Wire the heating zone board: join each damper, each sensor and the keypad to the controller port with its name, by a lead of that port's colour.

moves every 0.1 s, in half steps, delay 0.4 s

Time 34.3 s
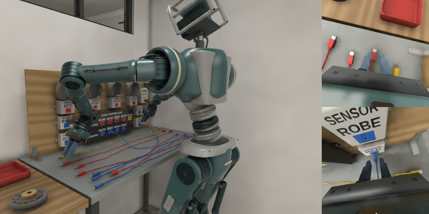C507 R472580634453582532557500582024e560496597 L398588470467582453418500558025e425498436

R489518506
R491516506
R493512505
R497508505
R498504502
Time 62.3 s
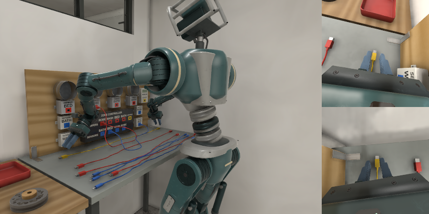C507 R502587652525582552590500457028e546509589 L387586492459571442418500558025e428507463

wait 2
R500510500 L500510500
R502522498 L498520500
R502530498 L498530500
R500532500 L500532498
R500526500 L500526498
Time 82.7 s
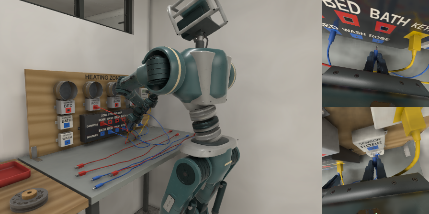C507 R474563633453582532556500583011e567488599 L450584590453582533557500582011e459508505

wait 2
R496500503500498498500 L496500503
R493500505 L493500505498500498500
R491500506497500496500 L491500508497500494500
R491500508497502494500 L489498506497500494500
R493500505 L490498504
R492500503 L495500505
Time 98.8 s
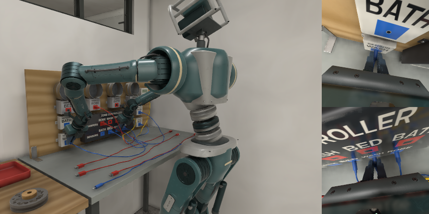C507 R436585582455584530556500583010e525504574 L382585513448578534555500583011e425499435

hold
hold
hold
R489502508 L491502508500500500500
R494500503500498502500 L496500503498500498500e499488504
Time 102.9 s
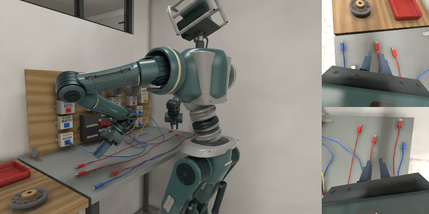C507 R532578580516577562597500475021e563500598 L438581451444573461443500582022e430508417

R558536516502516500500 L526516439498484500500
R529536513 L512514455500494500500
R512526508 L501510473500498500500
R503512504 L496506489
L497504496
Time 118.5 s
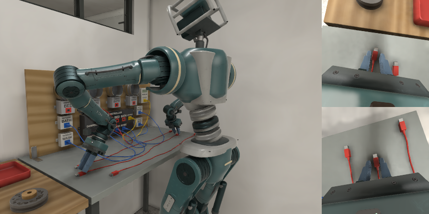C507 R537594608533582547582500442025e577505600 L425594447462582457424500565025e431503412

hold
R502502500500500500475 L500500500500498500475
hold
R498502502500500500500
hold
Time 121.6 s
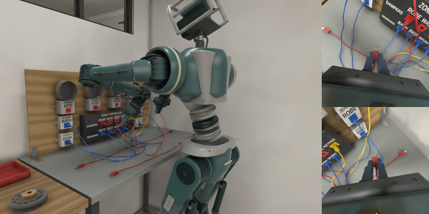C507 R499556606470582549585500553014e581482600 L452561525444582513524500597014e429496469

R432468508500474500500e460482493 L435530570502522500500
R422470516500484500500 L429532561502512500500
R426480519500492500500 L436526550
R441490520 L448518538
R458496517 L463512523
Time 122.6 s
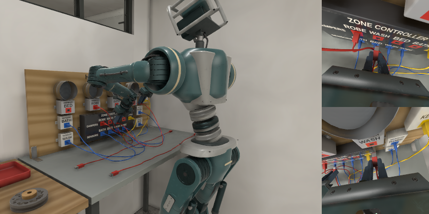C507 R467542611453583532556500583014e565476597 L434567564453582533557500582014e434498479

R500502500
hold
hold
hold
hold
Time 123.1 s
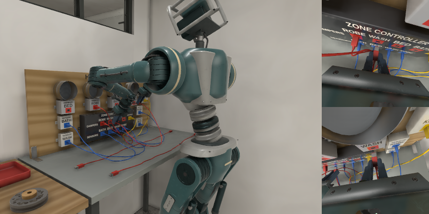C507 R465542612453582532556500583014e563476597 L432568565453582533557500582014e434498480

R496500503 L496498503
R493500505 L491498506
R489500508 L489500508
R489500508 L491500508
R491500506 L493500505
R493500505 L495500505
R494500503 L495500505
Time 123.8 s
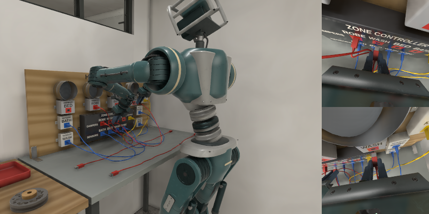C507 R464542612453582532556500583014e562476597 L430567565453582533557500582014e434498480

R493498505 L492500503
R491498508 L490500504
R489502506 L489500506
R491502506502500502500
L493500505
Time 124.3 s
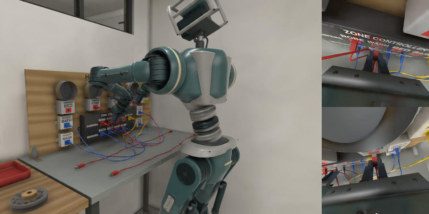C507 R462542614453582532556500583014e560477596 L428567567453582533557500582014e434498481

R494502503500500502500
hold
hold
R489502506 L487500508502502502500
R482502511500500502500 L480502512503502504500
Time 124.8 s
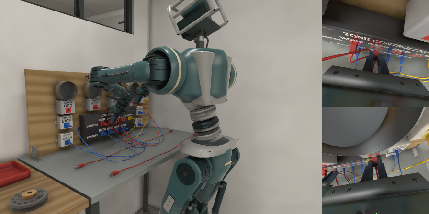C507 R461542615453582533556499583014e559478596 L428567567453582532557500582014e435498481

R478504514503500504500 L478502514503500504500
R476504514 L478502514
R476504516503496506500 L476502516503498504500
R476504516 L476504516
R478504514503500506500 L478504514505502503500
R478504512503504506500 L482502511505504503500
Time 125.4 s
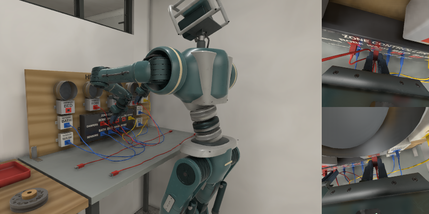C507 R460542615454582533557499582014e557478595 L427568568453582533557500582014e435499481

hold
R480504512503498504500 L484502511503500504500
hold
hold
hold
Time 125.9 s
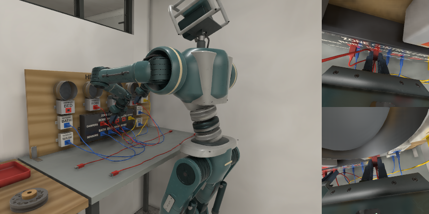C507 R459542616453582533557499582014e557478595 L426568569453582533557500582014e435499482

R487504508501498504500 L489502506500500502500
R492502503500498502500 L494500503500500500500
R496502501500498500500 L498500500500500498500
R498500498 L500498498
hold
hold
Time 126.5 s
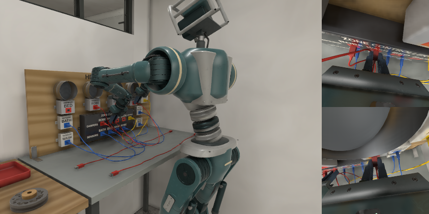C507 R459542616453582533556499583014e557478595 L426568569453582533557500582014e435499482

R498500498500500500511 L500500498500500500511
hold
hold
hold
hold
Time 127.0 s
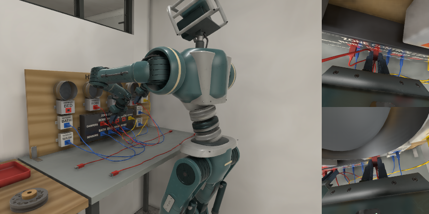C507 R459542616454582532556499583014e557478596 L426567569453582533557500582014e435498481

hold
hold
hold
R504500499 L504498499
R515488491 L514486489
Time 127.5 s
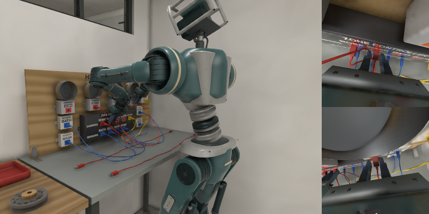C507 R459542615454582532556499583025e557478595 L426567568453582533557500582025e435498481

R531474480 L531470478
R555472466500502500500e550468508 L552460460500498500500
R576478458500508500500 L570460445500492500500
R578492460498518500500 L574466434498480500500
R575508467498530500500 L575476430498470500500e501480508
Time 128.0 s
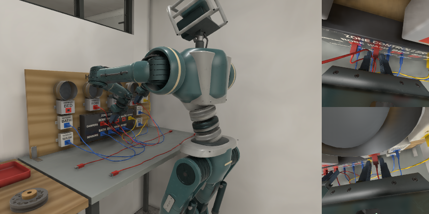C507 R461540614453582532556499583025e559477596 L428565567453582533557500582025e434498481

R568516472500536498500 L566484424500464500500e504488510
R565518477500536498500 L554490415498462500500e501498504
R564522485500536500500e510500500 L531494409498462500500e494508489
R562526495500536500500e513506504 L506500408498462500500e487510472
R558530506500536500500 L482506410500462500500
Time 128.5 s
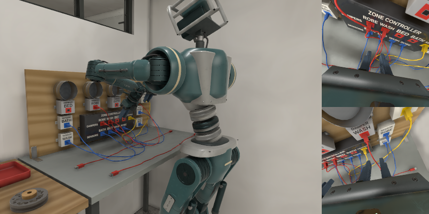C507 R483538603461582541572500570025e574471598 L449556548448582523540499592025e433491478

R555532515500536498500 L466512412500462500500e480492453
R549532526500536498500 L459512418498462498500e481484450
R544532533500536500500 L456510420498462498500e482494444
R539532538500536500500 L456512422498462500500e482502442
R535532541500536500500 L456512422500462500500
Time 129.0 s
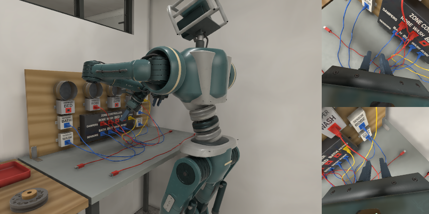C507 R498544602475582551590500544025e577472598 L450556526443582506509499600025e430493473

R534532543500536500500 L456510424500462500500
R534532543500536500500 L458510422498462500500
R534534541500534500500 L458510422498464500500
R534536541500534500500 L458512422500464500500
R531538539500536500500 L458514420500464500500
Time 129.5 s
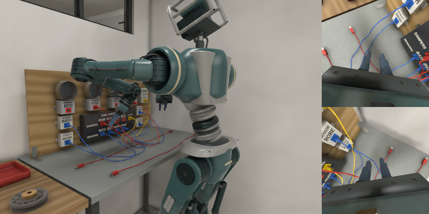C507 R510554613496582557600500508025e579478600 L436559502446582483469500595025e425492453

R531544537500536500500 L456518420498464500500
R528552530500534500500 L456530422498462500500
R523560526500534500500 L461546426500462502500
R518566519500536500500e465534498 L472572444500464502500
R515572514500534500500 L482588465500468500500
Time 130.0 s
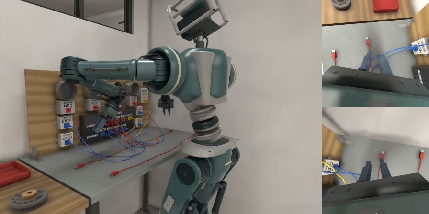C507 R519565624515582555597500474025e577485601 L424563480455582465439500579025e425493432

R510566512500522500500 L488580480500480500500
R510554512500510500500 L491560485500490500500
R508534509 L496538490
R503520506 L497520494
L498508498
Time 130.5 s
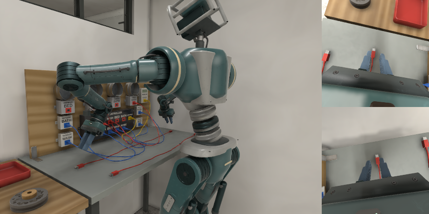C507 R524581629530582549585500447025e571493600 L417580467467582453418500557025e426499427

hold
L500500500
hold
hold
R502510500 L500510500
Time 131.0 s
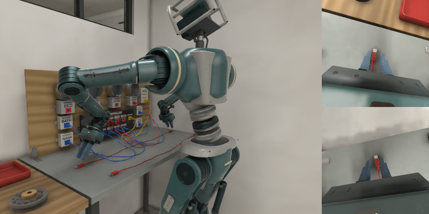C507 R526588631531582548584500445025e568498599 L416588465469582452417500555025e426503428

R504520499 L502520500
R504528501500502500500 L502528500
R502532502 L500532500
R500528500 L500526500
R498518498 L500518500
R500510500 L500512500
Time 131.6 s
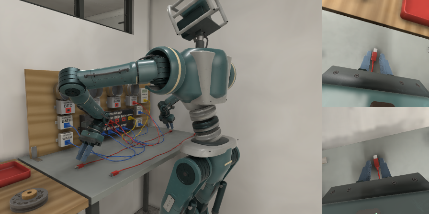C507 R526591631531582548584500445025e568499599 L416591465469582452417500555025e426504429

R500506500 L500508500
hold
hold
R500500500500500500475 L500502500500500500475
hold
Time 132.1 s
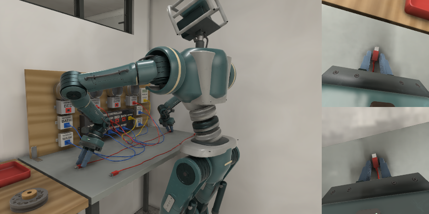C507 R526596631532582548583500445025e566503598 L416596465469582452417500555025e426507431

hold
hold
hold
hold
R497478496 L505480503
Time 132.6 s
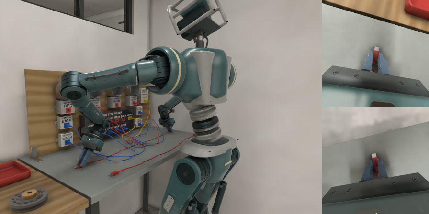C507 R526596631532582548583500445014e566503598 L416596465468582452417500555014e426507431

R494452491500496500500 L505458507500502500500
R488422488500486500500 L504444513500516500500
R481404485500476500500 L503442516500530500500
R479396485500470500500 L501444516500536500500
R480396487500466498500 L500448514500536500500
R476398488500464498500e528438499 L500450514500536500500
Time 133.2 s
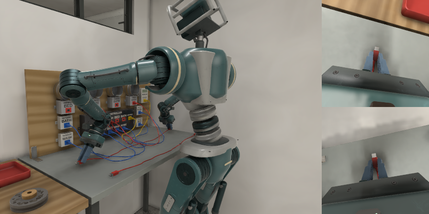C507 R525589630530582549585500447014e568500599 L417590466467582453418500557014e426505430

R471402483500464500500 L499452516500536500500
R462412470500464500500 L499454516500536500500
R454424459502464500500 L499456516500536500500
R444446447502464500500 L499458516500536500500
R438468434500462500500 L499456516500536500500
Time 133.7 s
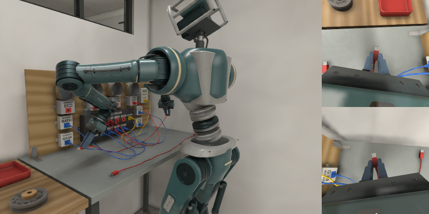C507 R518558625512582556598500479014e579481600 L417574471452582469445500583014e427497422

R435486428500462500500 L501456516500536500500
R434496426500464500500 L501458516500536500500
R434500424498464500500e452490490 L499458516500536500500
R434500424498462500500 L497458519500536500500
R432500423500462500500 L496458521500536500500
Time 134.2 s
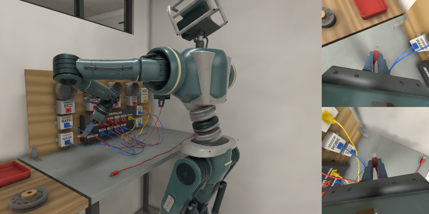C507 R502545609492582557599500515014e574474599 L417562475444582487477500597014e430493414

R431502421500462500500 L494458523500536500500
R431500421500464500500 L490462526500536500500
R431500421500464500500 L485464529500536500500
R426512424498464500500 L477468532500536500500
R421524433498464502500e438516472 L474472537500536500500
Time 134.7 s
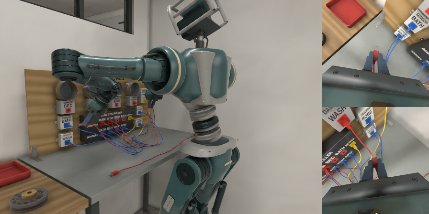C507 R483545588473582551587499549014e559473595 L416550481443582507512500599014e434490405

R419544457500466502500 L466480540500536500500
R422562483500468500500 L461486541500534500500
R426572509500476500500 L450492549502528500500e490484522
R431572526500486502500 L439496555502518500500e479482540
R441556535498494502500 L440498551
